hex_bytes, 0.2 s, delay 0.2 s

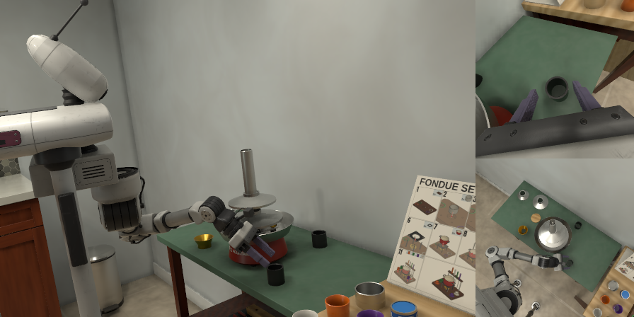R 25 572 1357, 68 70 -19, -28 0 -96, 69. Base. Camera 652, -2 19 98, 99 11 0

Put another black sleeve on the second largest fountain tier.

79B8128F2812802814AA9800800800
